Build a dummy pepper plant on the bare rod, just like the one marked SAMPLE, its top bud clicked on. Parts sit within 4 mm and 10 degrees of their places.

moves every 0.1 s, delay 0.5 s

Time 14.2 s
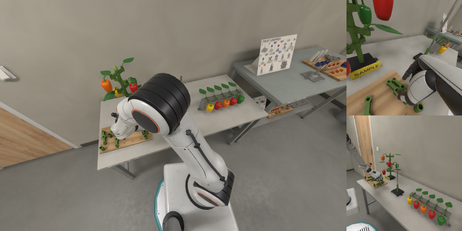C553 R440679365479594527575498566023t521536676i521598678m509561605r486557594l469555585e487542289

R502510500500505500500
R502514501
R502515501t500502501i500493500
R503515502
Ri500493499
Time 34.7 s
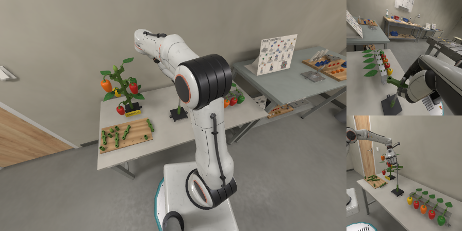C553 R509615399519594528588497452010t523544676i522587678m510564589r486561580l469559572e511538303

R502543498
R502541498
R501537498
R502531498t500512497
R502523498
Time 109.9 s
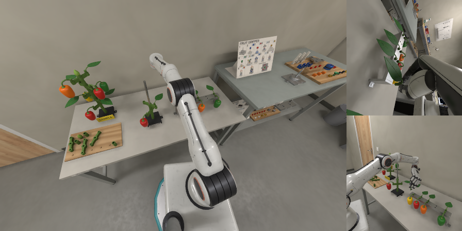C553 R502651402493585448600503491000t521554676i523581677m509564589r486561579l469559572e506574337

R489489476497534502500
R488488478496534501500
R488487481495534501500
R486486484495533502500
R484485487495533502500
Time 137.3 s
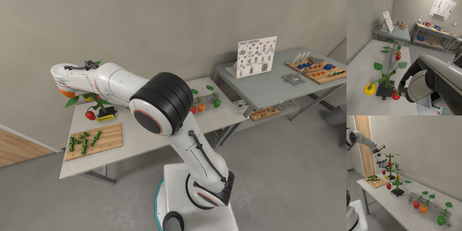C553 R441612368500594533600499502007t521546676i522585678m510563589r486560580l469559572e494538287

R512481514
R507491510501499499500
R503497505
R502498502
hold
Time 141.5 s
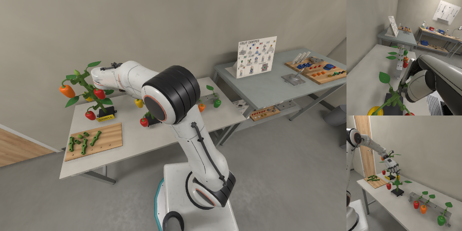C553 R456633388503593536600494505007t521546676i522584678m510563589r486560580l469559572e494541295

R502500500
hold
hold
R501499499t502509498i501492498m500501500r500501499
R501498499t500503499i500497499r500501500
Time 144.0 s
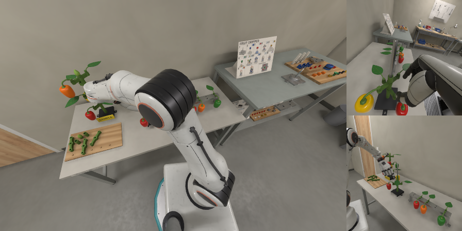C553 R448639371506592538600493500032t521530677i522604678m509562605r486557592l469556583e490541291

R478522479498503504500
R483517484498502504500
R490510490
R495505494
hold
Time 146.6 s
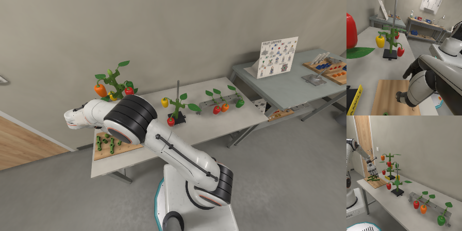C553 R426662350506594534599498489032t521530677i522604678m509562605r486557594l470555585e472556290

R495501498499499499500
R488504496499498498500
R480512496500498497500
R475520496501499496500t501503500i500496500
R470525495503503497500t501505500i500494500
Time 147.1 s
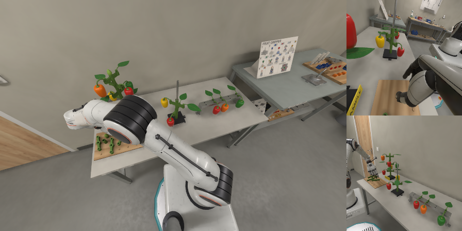C553 R425662350506594534599498489032t521530677i522604678m509562605r486557594l470555585e471556290

R468525494503506500500t500505500
R472520494501506504500i500496499r500500499
R477516494500504506500t500507499i500492498m500500497r500500497l500501498
R486511496499502505500t500500499i500498500m500500501r499500500l500501500
R493509497499501504500t500503499i500495499m500500499r500500499l500500499
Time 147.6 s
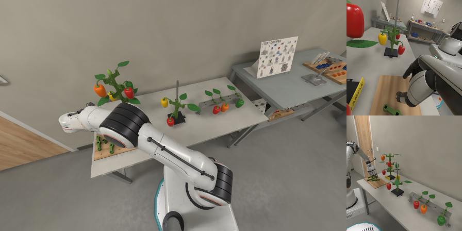C553 R415668348511593534599492490030t521531677i522602678m509562605r486557594l470555585e460571291

R498504499t499497501i499503501m500500502r500500502l500500501
Rt500499501
Rt500498501
R500499500
hold
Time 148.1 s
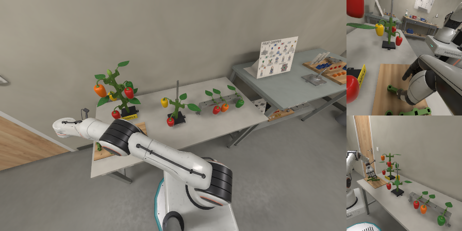C553 R403678345510594534598497481021t521537676i522595678m509562604r486557593l470556584e454584292

hold
hold
R500506498
R499513497
R499516497
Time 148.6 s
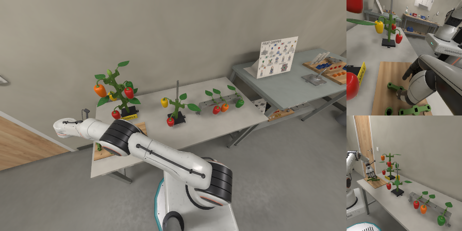C553 R402679345508594534598498481023t521535677i521597678m509562605r486557594l469556584e454584292

R499514498
R500512498
R500510499
R501506499
R501502500499500500500
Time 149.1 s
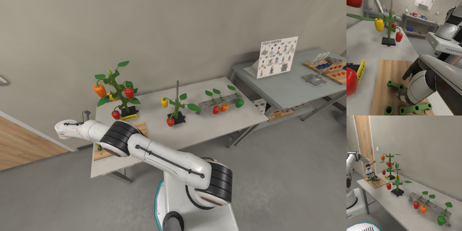C553 R402683345509594534598498481023t521535677i521597678m509562605r486557594l469556584e453587292

hold
Rt500504500i500496500
Rt500506500i500494500
Ri500494500
Rt500506500i500494500
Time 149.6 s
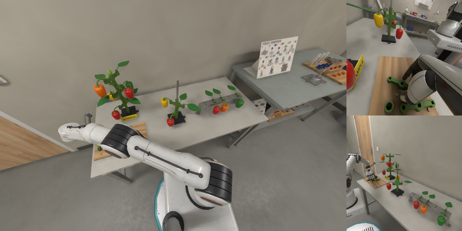C553 R401688344509594533598498481023t521535677i521597678m509562605r486557594l469556584e452591292

R502499499t499506500i500494500
Rt500505500i500496500
Rt500506499i500500499
Ri501494498r500500499
Rt500509497i501489497m500500496r500500496l501500497
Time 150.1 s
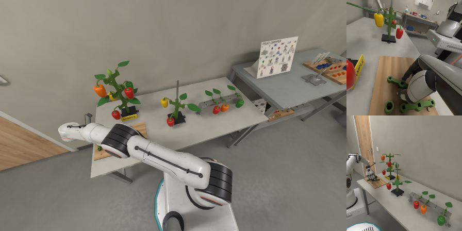C553 R401688344508594533598498481016t522540677i522592679m509562605r486557594l469556584e452591292

R501499500t501512496i502484496l501501496
R501498500i502486496m500500495r500500496
R501494500t501509498i502491498m500500495r500500496l501501496
R501489500t501506499i501495499r500500496
R501485499m500500496r500500496l500501497
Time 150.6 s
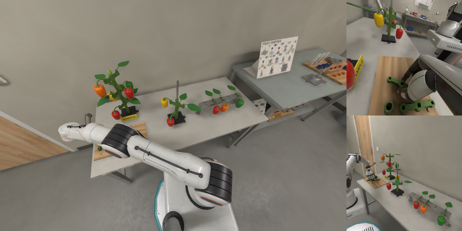C553 R401688344509594533598498481010t522544677i522588678m509562605r486557593l469556584e452590292

R501484499m500500496r499501496l500501497
R501486499m500500496l500501497
R501489500
Rm500501498r500502498
hold
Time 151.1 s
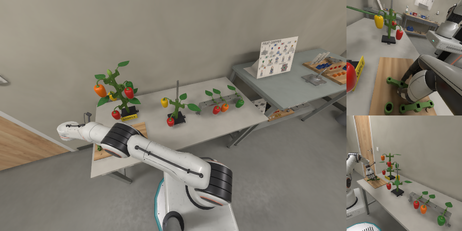C553 R401684344509594533598498481011t522543677i522588678m509562597r486557586l470557578e453588292

hold
hold
R504491500
R508482501500501499500
R515470503500502498500t501507498
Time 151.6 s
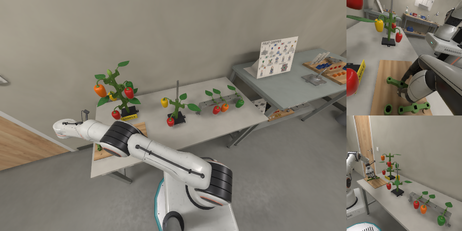C553 R401680344509594533598498481011t522543677i522588678m509563593r486559582l469558575e453586292

R522464505500503497500t501508498i501492498m500500498r500501499l500500499
R530455508500503496500t501510497i501491497r499501498
R535451509500504495500t501511497i501490497m500500497l500501498
R538450511500504495500t501512497i501489497r499501498
R539450512500504495500t501513497i502488497
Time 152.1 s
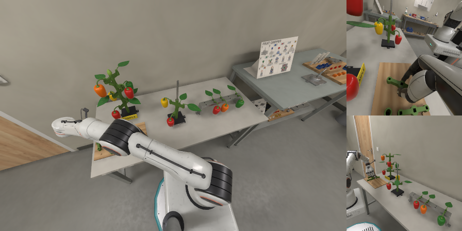C553 R405673345510594533598496480011t522543677i522588678m509563593r486560582l469558575e456581292

R541451513500504496500r500501499
R541452513501504496500i502487496
R542453514501504496500t501512497
R543454514
R546454515501503498500
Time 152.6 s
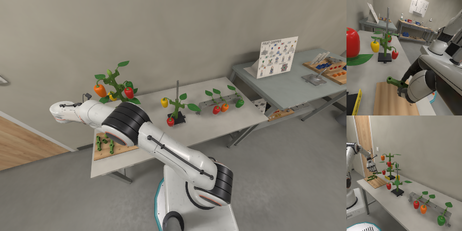C553 R423648351517593532596491475010t522544676i522587678m509564590r485561580l469559573e468561292

R546456515501504498500
R546457515500504498500
R548458516500504499500
R550460516501504499500
R552461517501504500500
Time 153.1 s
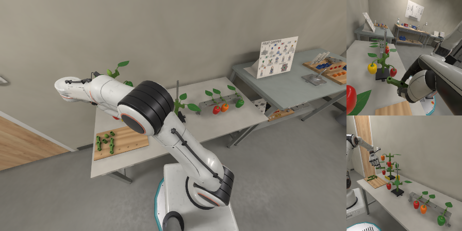C553 R448620359521593532595489470010t522544677i522587678m509563590r486561580l469559573e486544291

R553463518501504501500
R554468519501505501500
R553474520501506501500
R551481521500506502500
R544491520500506503500
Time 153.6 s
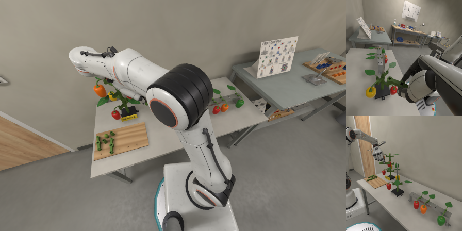C553 R471600366521593531593491465010t522544677i522587678m509563590r486561580l469559573e503534287

R533499518501506503500
R521504514501504501500
R513506510
R506504505
Rt501511497i501489497m500501499
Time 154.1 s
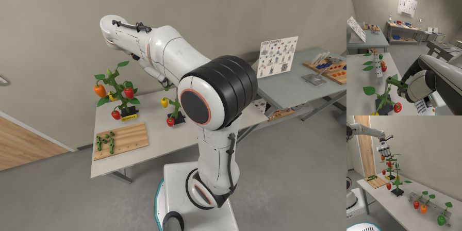C553 R497589377518594529590496456010t522544677i522587678m509563590r486561580l469559573e515530286

Rt501510497i501490497
Rt501506498i501494498
Rt501506499i501495499m500499501r500500501l501500501
Rm500499503r500499501l501499501
Rr500499502l501499502
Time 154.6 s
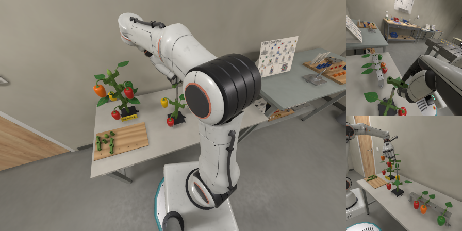C553 R503591381518594529588497453011t522544677i522587678m509564589r486561580l469559573e516531288

hold
hold
R501499499500500501500
R501499500
R501499501500500500500
R501500503
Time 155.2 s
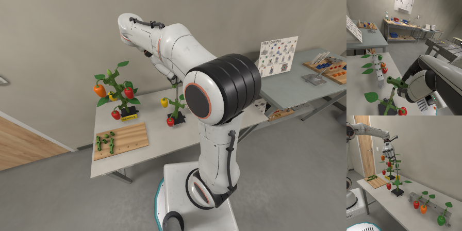C553 R503591381519594529588497453011t522544677i522588679m510563591r486560582l469558574e516531288

R500500504
R500500505
R501499505
R501499504500499499500
R501499504
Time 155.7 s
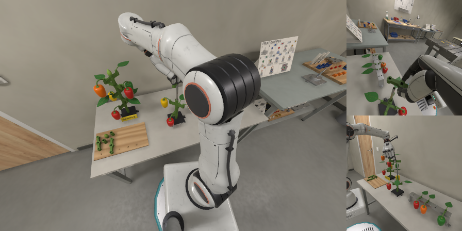C553 R503591382518594529588497453011t522544677i522588679m510563591r486560582l469558575e516531288

R500500504
R501500504500500500500
R501500504
R500500504
R500501503
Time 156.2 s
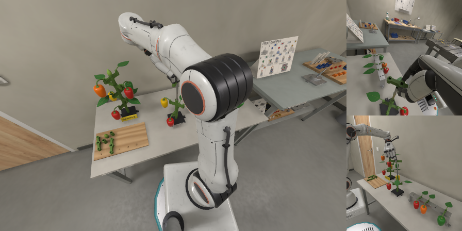C553 R503591385519594529589496454011t522544677i522588679m510563591r486560582l469558575e514532291

R501503501
R502504500
R502504499
R501504499
R501504499
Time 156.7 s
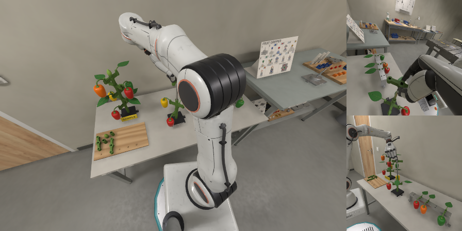C553 R503592388519594528588496453011t522544677i522588679m510563591r486560582l469558575e513533293

hold
R501499499
hold
hold
hold
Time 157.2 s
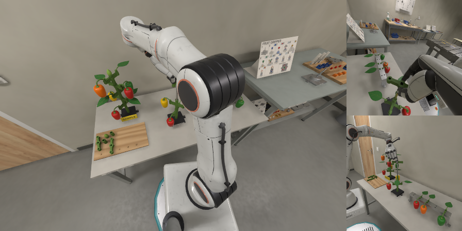C553 R503595388519594529588496453011t522544677i522588679m510563591r486560582l469558575e513533293

hold
R501499498
hold
hold
R502507499499500500500t500505499i501493498m500500501
R502516499
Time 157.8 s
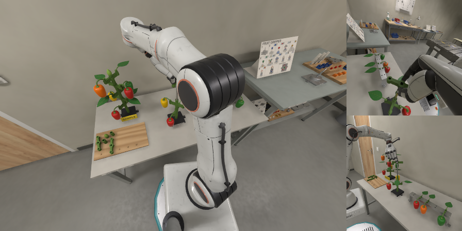C553 R503595388519594529588496454011t522544677i522588679m510563591r486560582l469558575e513533293

R501527499
R501533498t500507498i501492498
R501540498t500508498i501491498m500500499r500501499l500500499
R501542498t500510497i501490497m500500498r500501498l500501498
R501541498t500511497i501489497
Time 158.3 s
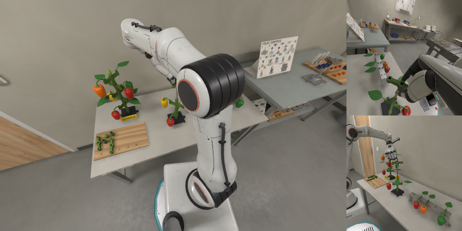C553 R503598388519594528588496454011t522543677i522588678m510563592r486560582l469558575e513533294

R501538498t501512497i502488497m499501498r500501498
R501530498t501513496i502488496
R501522498
R501513498
R501509498t500513497
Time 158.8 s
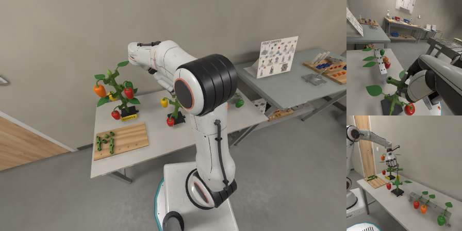C553 R503620388520594528588495453011t522543677i522587678m510563591r486561580l469559573e511535296

hold
hold
R501499499
hold
hold
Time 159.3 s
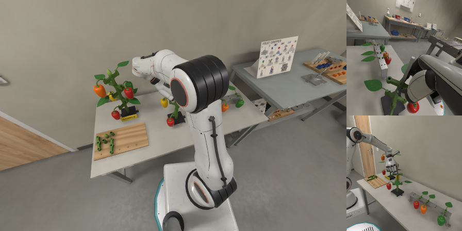C553 R503632388519594528588496454011t522543676i523586678m509564589r486561580l469559572e509537299

Rt500509498i501492498
Rt500505499i500496499
Rt500502500i500498500
Rt500499500i500500499
Ri500501500
Rt500499500i500502500
R501498499t500498500i500502500
Rt500495500i500506500m500499502r500499502l500499502
Ri499506500m500501505r500500505l500500504
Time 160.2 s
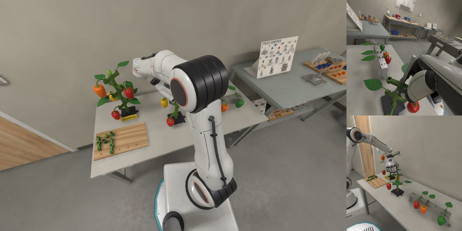C553 R503632388519594528588496454013t522542677i522588678m509564589r486561580l469559572e509537299

Rt499497500i499505500m500500507r500499506l500499505
R501499499t499500500m500496508r500499504l502496506
R500494496t500495500i500506500m500498509r500495506l501497507
R498488492t500493500i500507500r500497506
R495482486m500502505r500499506l500501504
